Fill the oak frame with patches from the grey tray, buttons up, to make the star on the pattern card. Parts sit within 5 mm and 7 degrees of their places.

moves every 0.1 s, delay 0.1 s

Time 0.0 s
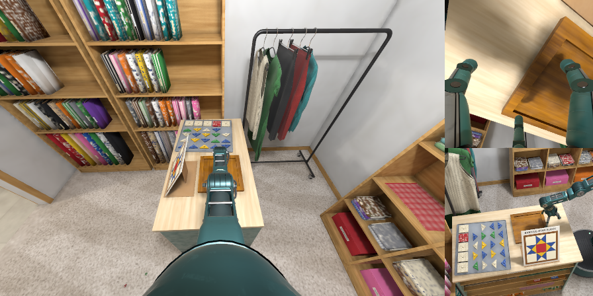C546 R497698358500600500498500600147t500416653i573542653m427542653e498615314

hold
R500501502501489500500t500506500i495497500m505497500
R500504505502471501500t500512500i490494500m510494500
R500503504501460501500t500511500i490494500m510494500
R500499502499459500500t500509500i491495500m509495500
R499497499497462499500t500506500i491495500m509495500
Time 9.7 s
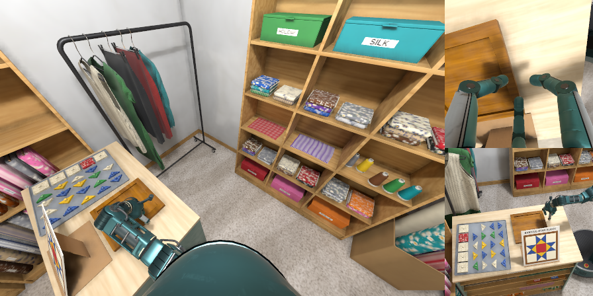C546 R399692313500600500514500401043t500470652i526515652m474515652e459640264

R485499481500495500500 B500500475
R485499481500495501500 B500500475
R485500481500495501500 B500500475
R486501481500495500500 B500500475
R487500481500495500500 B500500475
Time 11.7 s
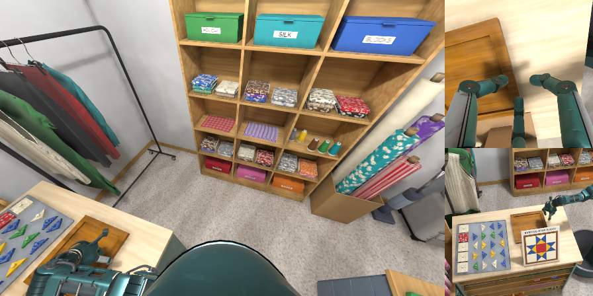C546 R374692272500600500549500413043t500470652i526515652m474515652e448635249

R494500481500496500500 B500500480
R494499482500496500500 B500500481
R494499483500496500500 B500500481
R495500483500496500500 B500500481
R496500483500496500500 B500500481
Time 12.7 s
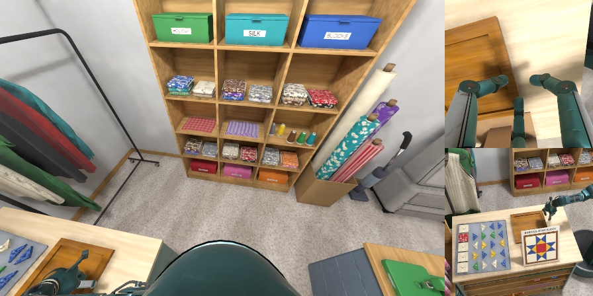C546 R368692253500600501560500420043t500470652i526515652m474515652e445633241

R498500486499497500500 B500500485
R498500486500497500500 B500500486
R498500486500497500500 B500500486
R498500486500497500500 B500500486
R498500488500498500500 B500500487
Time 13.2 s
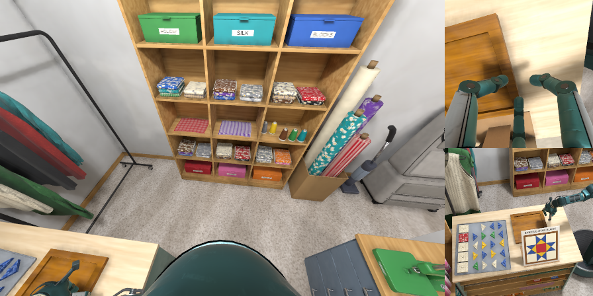C546 R367692245500600500565500424043t500470652i526515652m474515652e444632238

R498499488500498500500 B500500488
R498499488500497500500 B500500489
R498500488500497500500 B500500489
R499500489500498500500 B500500489
R500500490500498500500 B500500490
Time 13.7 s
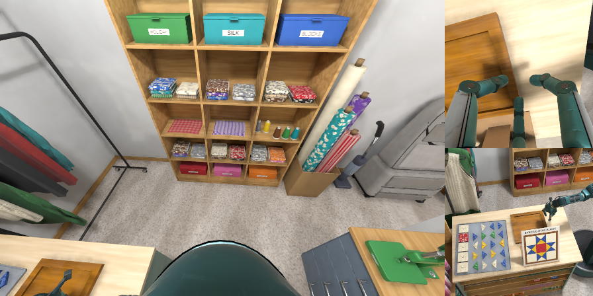C546 R366692238500600500569500428043t500470652i526515652m474515652e443631235

R500500490500498500500 B500500491
R499500490499498500500 B500500492
R499500491499498501500 B500500492
R500500493500498500500 B500500493
R500500493 B500500493
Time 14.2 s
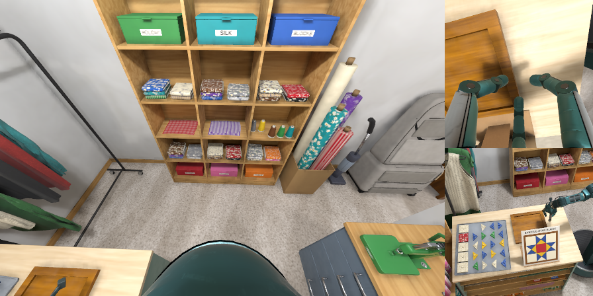C546 R365692233500600500572500430043t500470652i526515652m474515652e443630233

R499499493500499500500 B500500494
R500500494500498500500 B500500494
R500500494 B500500495
R500500495500499500500 B500500496
R500499495 B500500497
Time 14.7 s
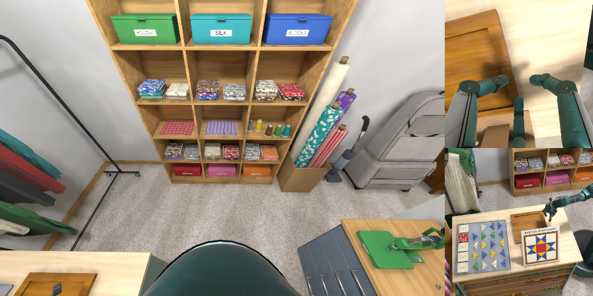C546 R365692229500600500574500432043t500470652i526515652m474515652e442630231

R500500496500499500500 B500500497
R500500497
R500500498 B500500499
R500500498
R500500498500499500500
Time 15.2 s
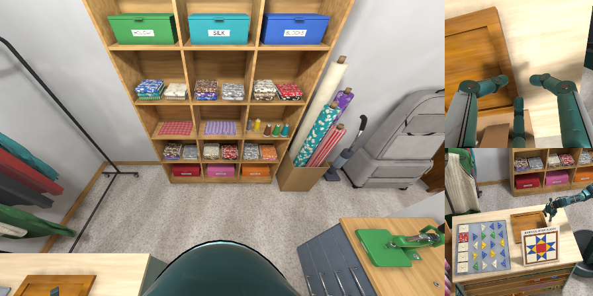C546 R365692227500600500574500433043t500470652i526515652m474515652e442629230

hold
R500499498
R500500499
hold
hold
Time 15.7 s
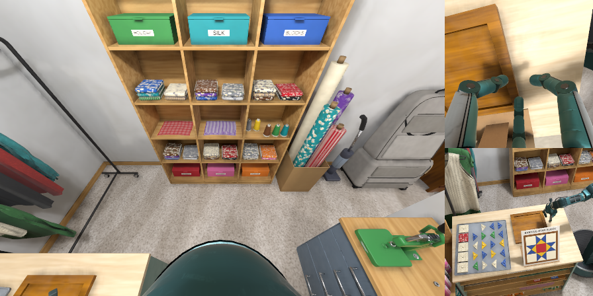C546 R365692226500600500575500434043t500470652i526515652m474515652e442629230

hold
B502500500
B510500500
B522500500
B534500500
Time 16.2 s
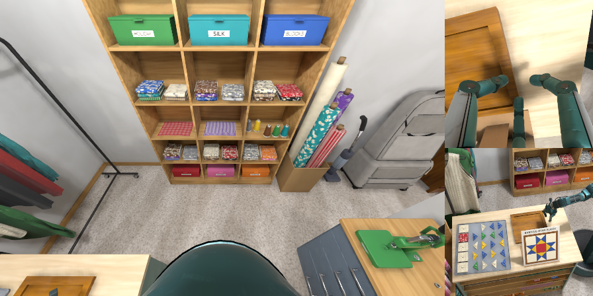C546 R365692227500600501575500434043t500470652i526515652m474515652e442629230

B544500500
B553500500
B559500500
B564500500
B566500500
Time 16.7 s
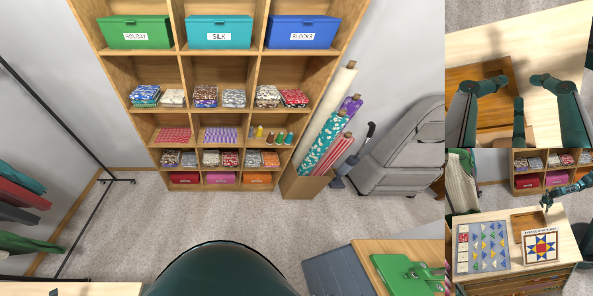C546 R365692226500600500575500434043t500470652i526515652m474515652e442629226

B566500500
B563500500
B559500500
B552500500
B542500500
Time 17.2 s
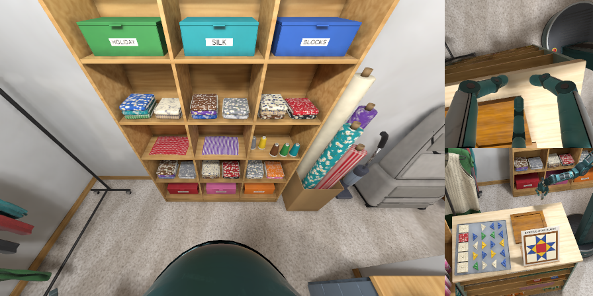C546 R365692226500600500575500434043t500470652i526515652m474515652e442629226

B532500500
B520500500
B509500500
B503500503
B506500509
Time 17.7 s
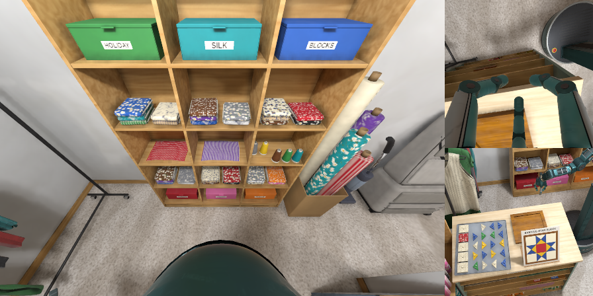C546 R365692226500600500575500434043t500470652i526515652m474515652e442629229

B511500517
B517500524
R500500503 B522500531
B527501538
B531501545
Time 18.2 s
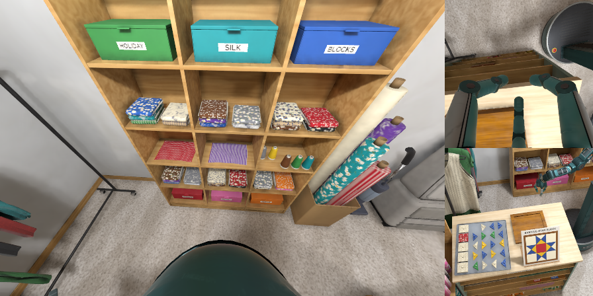C546 R365692226500600500575500434043t500470652i526515652m474515652e442629229

B536502550
R500500499 B540502555
B543502559
B547503564
B550503570
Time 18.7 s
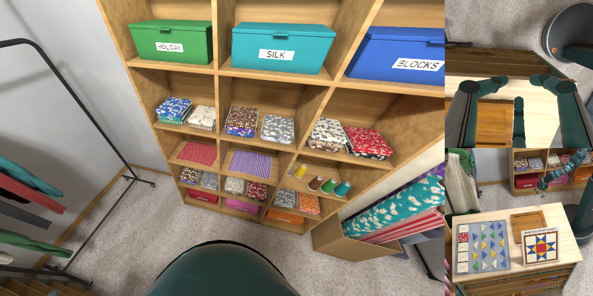C546 R365692226500600500575500434043t500470652i526515652m474515652e442629229

B553504573
B555504576
B557504578
B559504580
B561505584
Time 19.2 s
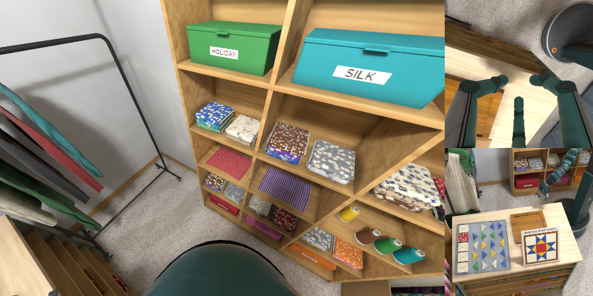C546 R365692226500600500575500434043t500470652i526515652m474515652e442629228

R499500500 B561505585
B561505584
B562505584
B562505584
B560505583
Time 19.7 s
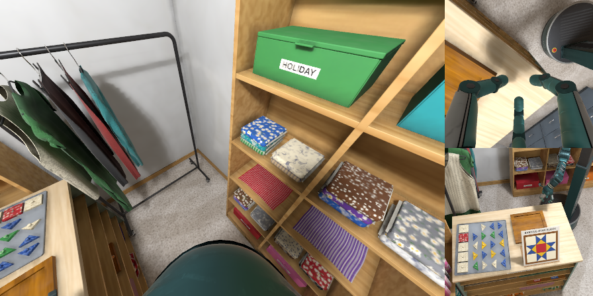C546 R365692226500600500575500434043t500470652i526515652m474515652e442629228

B559505581
B558505579
B556505576
B553504572
B551504568
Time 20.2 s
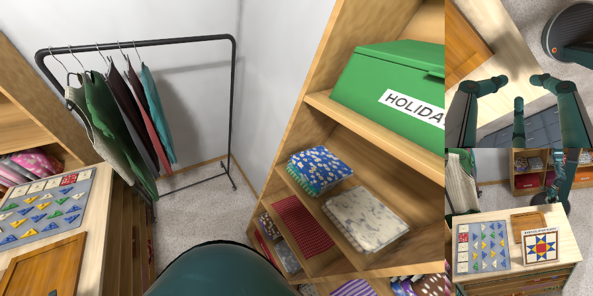C546 R365692226500600500575500434043t500470652i526515652m474515652e442629228

B547504564
B544503560
R500500500 B540503553
B536503548
B532502543
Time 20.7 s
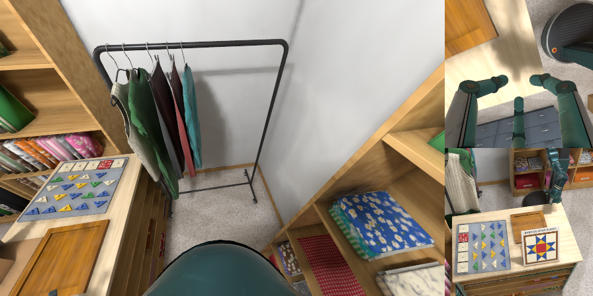C546 R365692226500600500575500434043t500470652i526515652m474515652e442629228

B528502535
B523502529
R500500500 B517501522
B513501515
B508501510
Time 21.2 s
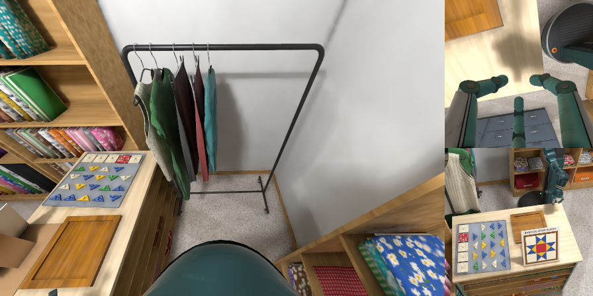C546 R365692226500600500575500434043t500470652i526515652m474515652e442629229

B504501505
R500500500 B506501502
B516501502
B528501499
B539501494
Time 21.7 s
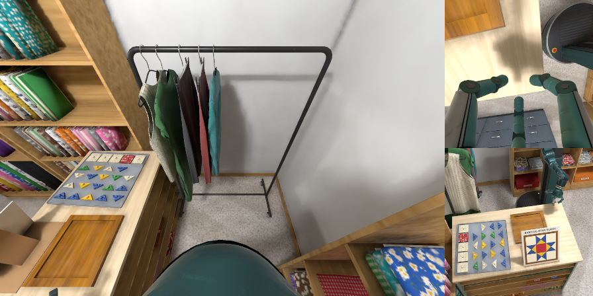C546 R365692228500600501575500434043t500470652i526515652m474515652e442629231

B549500491
B557500490
B562499491
B565499492
B566499493
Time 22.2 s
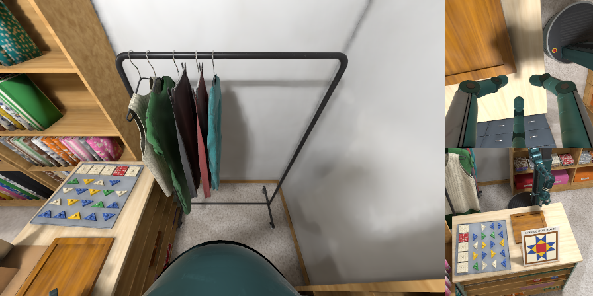C546 R365692227500600500575500434043t500470652i526515652m474515652e442629226

B565498494
B561498494
B555498496
B548498498
B538498499
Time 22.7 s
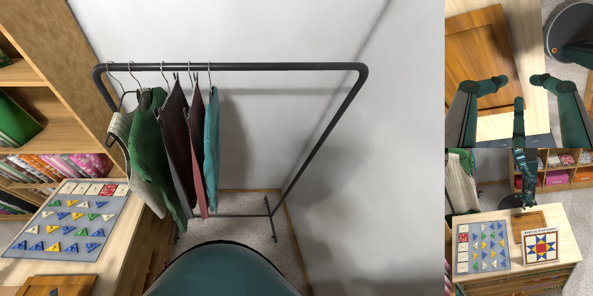C546 R365692226500600500575500434043t500470652i526515652m474515652e442629226

B527499501
B515499503
hold
hold
hold
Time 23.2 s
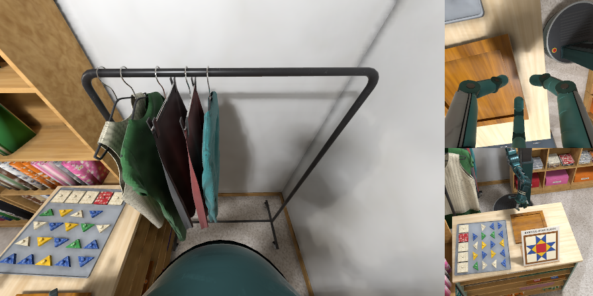C546 R365692226500600500575500434043t500470652i526515652m474515652e442629229

hold
hold
hold
B501500501
B502500506
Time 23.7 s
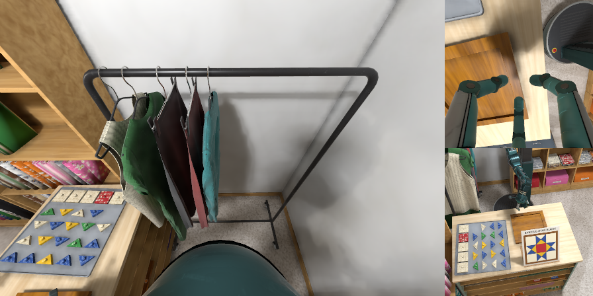C546 R365692226500600500575500434043t500470652i526515652m474515652e442629229

B505500514
B508500523
R500500500 B512500532
B514501539
B517501546
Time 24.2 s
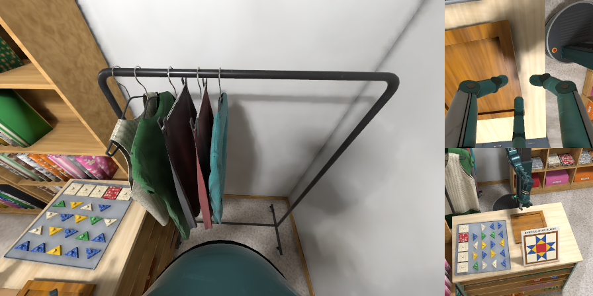C546 R365692226500600500575500434043t500470652i526515652m474515652e442629230

B519501552
B522501558
B524502565
R500500500 B526502571
B527502573
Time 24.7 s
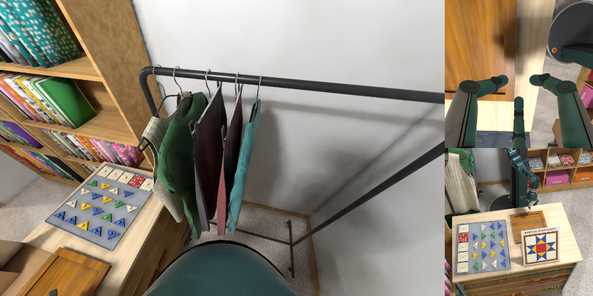C546 R365692226500600500575500434043t500470652i526515652m474515652e442629230

B528502576
B530502581
B531503583
R500500500 B531503584
B531503584
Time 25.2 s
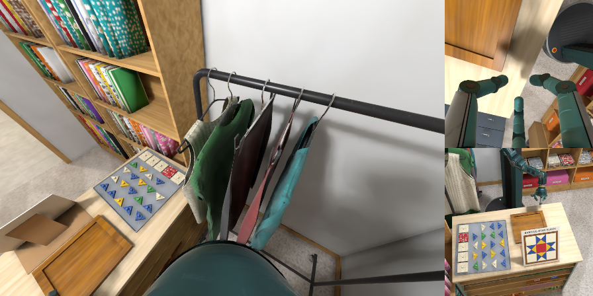C546 R365692226500600500575500434043t500470652i526515652m474515652e442629230

B531503583
B531503583
B531503581
B530503578
B528503574
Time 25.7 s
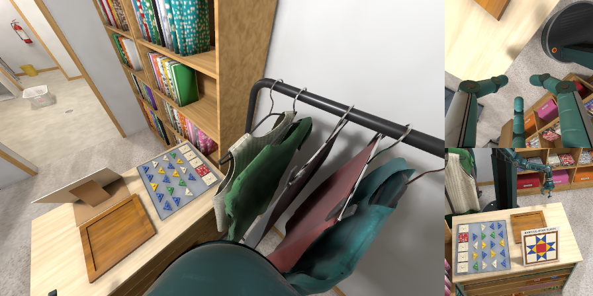C546 R365692226500600500575500434043t500470652i526515652m474515652e442629230

B526502570
B525502565
B524502561
R500500500 B521502557
B518502550
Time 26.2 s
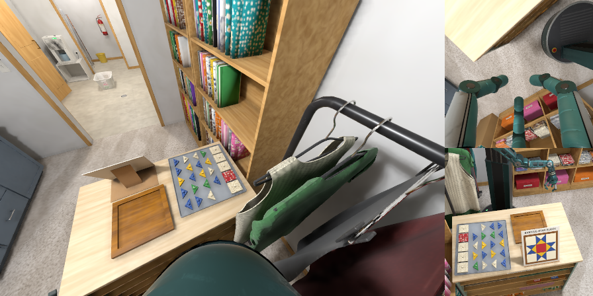C546 R365692226500600500575500434043t500470652i526515652m474515652e442629230

B516501543
R500500500 B514501535
B511501529
B508501522
B504501514
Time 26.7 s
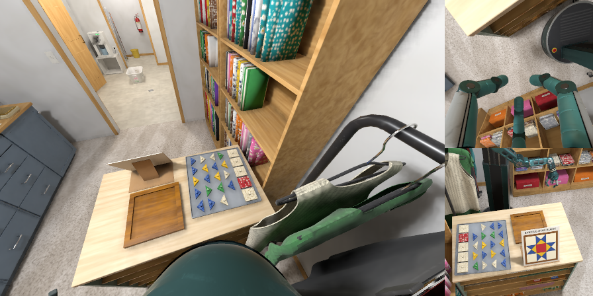C546 R365692226500600500575500434043t500470652i526515652m474515652e442629229

R500500500
hold
hold
hold
hold
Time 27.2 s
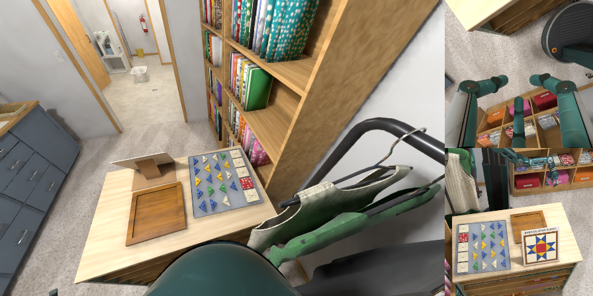C546 R365692227500600500575500434043t500470652i526515652m474515652e442629230

hold
B500500500
hold
hold
B501500500
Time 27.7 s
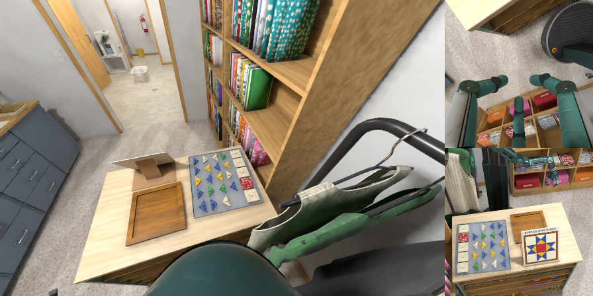C546 R365692226500600500575500434043t500470652i526515652m474515652e442629230

hold
B502500499
B502500499
B503500499
B503500500
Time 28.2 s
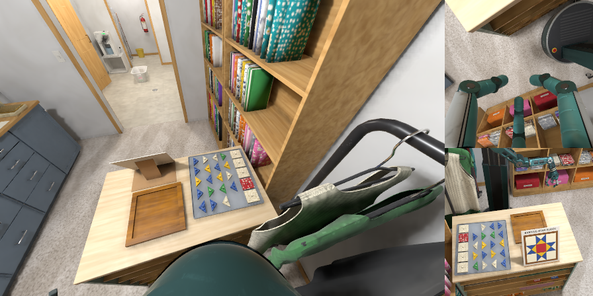C546 R365692226500600500575500434043t500470652i526515652m474515652e442629229

B504500500
B504500500
B505500499
B505500499
B505500499
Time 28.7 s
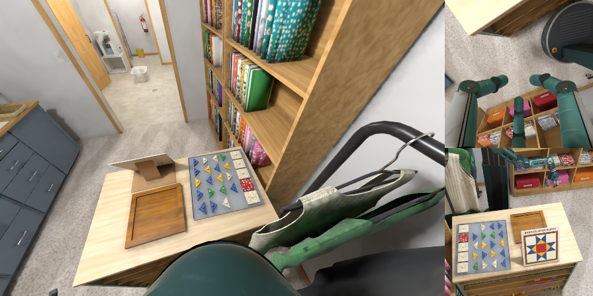C546 R365692226500600500575500434043t500470652i526515652m474515652e442629229

B505500500
B506500500
B506500500
B505500500
B505500500
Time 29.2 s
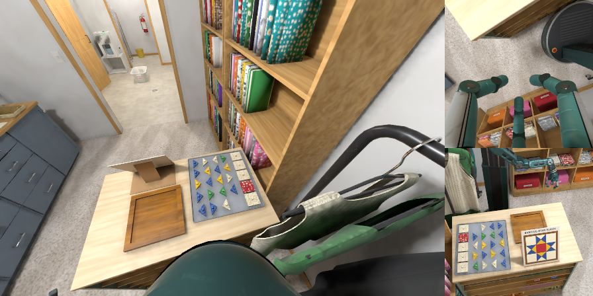C546 R365692226500600500575500434043t500470652i526515652m474515652e442629229

B505500500
B505500500
B504500500
B504500500
B504500500
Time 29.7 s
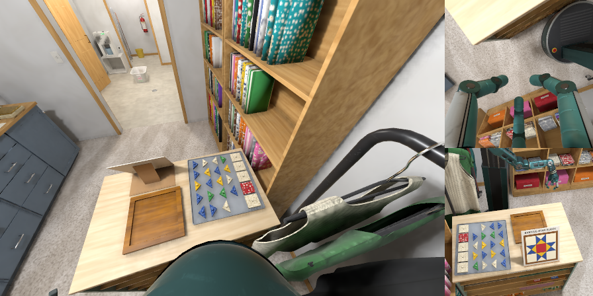C546 R365692226500600500575500434043t500470652i526515652m474515652e442629229

B503500500
B502500500
B502500501
hold
B499500500
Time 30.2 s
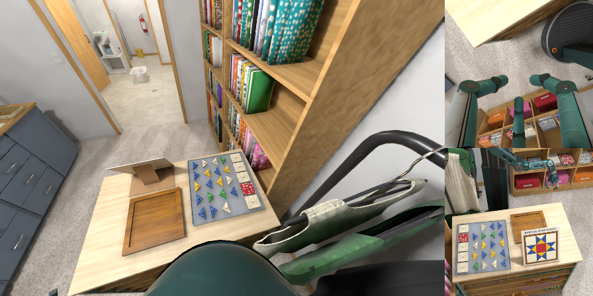C546 R365692226500600500575500434043t500470652i526515652m474515652e442629230

hold
hold
hold
hold
hold
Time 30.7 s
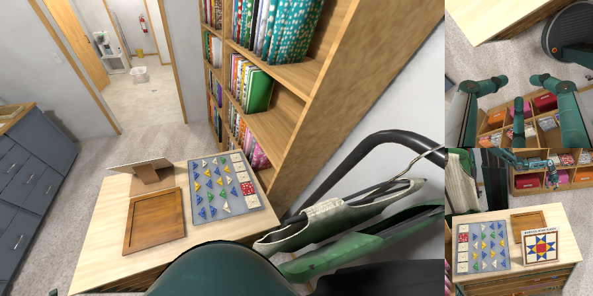C546 R365692226500600500575500434043t500470652i526515652m474515652e442629230

hold
hold
hold
hold
hold
hold
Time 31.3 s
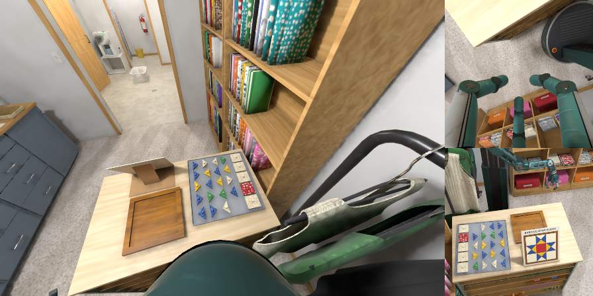C546 R365692226500600500575500434043t500470652i526515652m474515652e442629230

hold
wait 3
B498500500
B496500500
B494500500
B495500501
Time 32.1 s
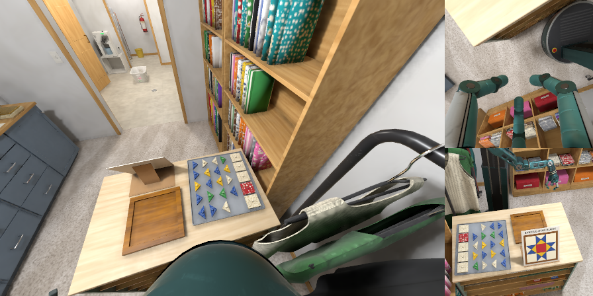C546 R365692226500600500575500434043t500470652i526515652m474515652e442629230

R501500500t500503500i497498500m503498500 B501500500
R506500504500502500500t500508500i496497500m504497500
R514500512500505500500t500504500
R526501520500509500500t500505500i496497500m504497500
R536502523500512500500t500504500i496497500m504497500
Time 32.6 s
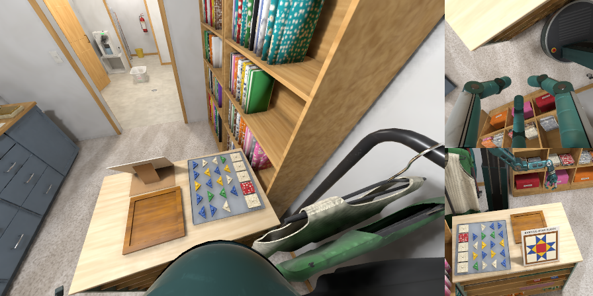C546 R369692229500600500572500430034t500476652i522513652m478513652e445632230

R545502528500515500500t500502500i498499500m502499500
R551502532501517500500t500508497i489494495m511494495
R553502536501517500500t500501500i498499500m502499500
R553503537501517500500t500506498i492495497m508495497
R552503536501518499500t500511495i487492493m513492493
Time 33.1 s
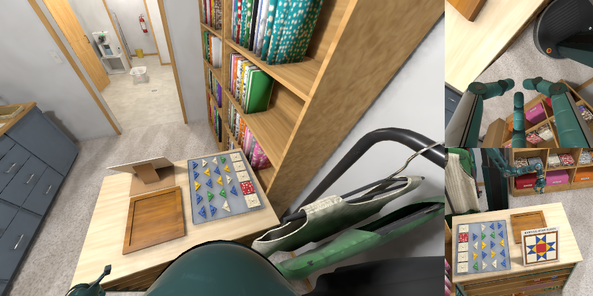C546 R394693246499600501549501413018t500482651i515509651m485509651e465645238

R552503535501518499500t500498501i503502501m497502501
R552502534501518500500
R553502534501518500500t500491504i510506505
R552502535501518499500
R552503536502518499500m499501501
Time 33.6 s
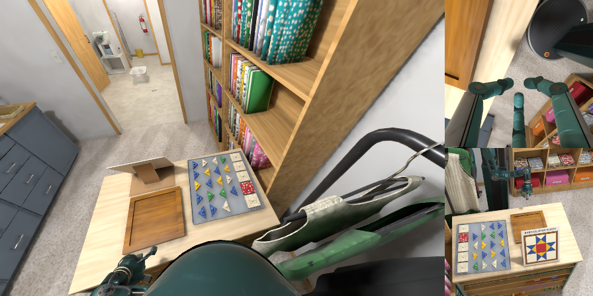C546 R422694265499600502517502402022t500480652i517510652m483510652e488652243

R552503536502517499500
R552502535502517499500
R552502534502518499500
R552502534502518499500
R552503535502517499500
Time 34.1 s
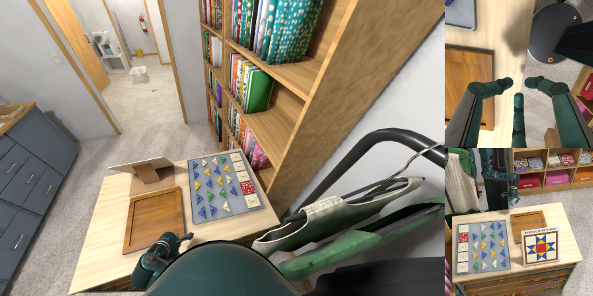C546 R450696283500600504484504401024t500480652i518510652m482510652e506652241

R552503536502517499500
R552502536502518499500
R552502536502518499500
R552502536502517498500
R552502536502517498500
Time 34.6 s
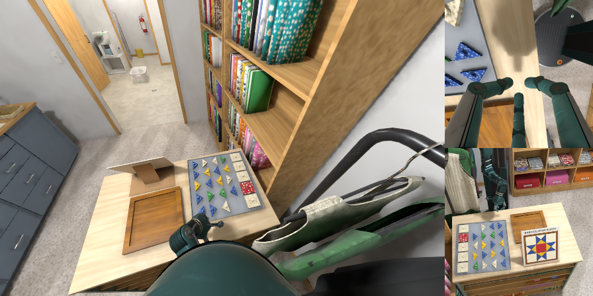C546 R479697302502600505453506412024t500480652i518510652m482510652e509651232

R551502536502518498500
R552503537502518498500
R553502537502517498500
R553502537501517498500
R553502537501518498500
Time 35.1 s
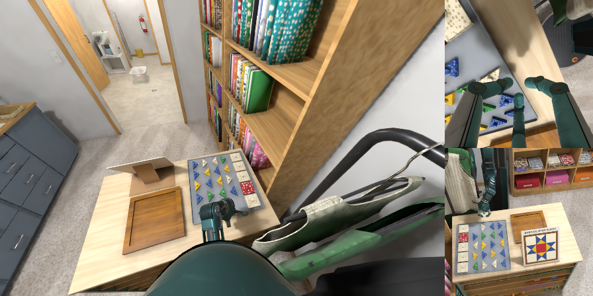C546 R507698320506600506428508431024t500480652i518510652m482510652e500652239

R553502538501518498500
R552505538501517498500
R551509537501517499500
R547514533501516499500
R540515528501513498500
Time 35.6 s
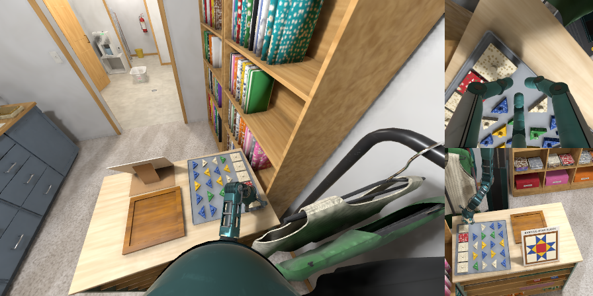C546 R534701339508600504410509458024t500480652i518510652m482510652e502650262

R528513520501509498500
R516509513501505499500
R507504506
R501501502500501499500
R500500501
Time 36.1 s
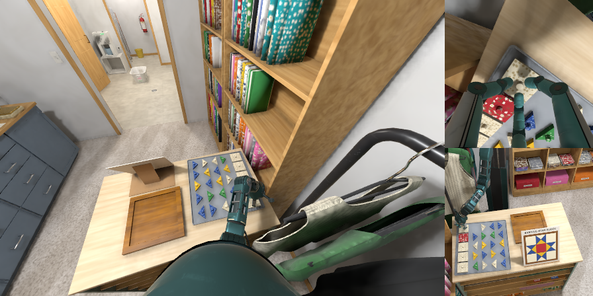C546 R545707346510599503405510469024t500480652i518510652m482510652e507646275

R500500501500500500500
hold
hold
hold
R499501500t500501500
R497507501t500505500i496498500m504498500
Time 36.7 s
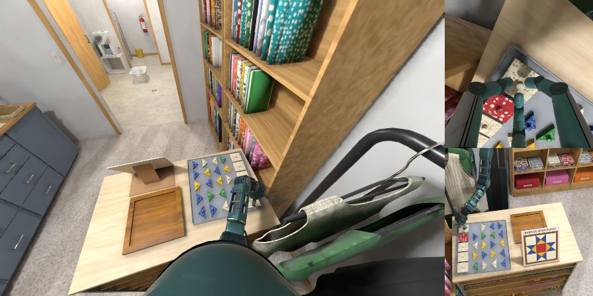C546 R545707346510599503405510470024t500480652i518510652m482510652e507646275

R496513503
R497510502t500505500i496498500m504498500
R499504501t500505500i496498500m504497500
Rt500504500i496498500m504498500
Rt500501500i499500500m501500500
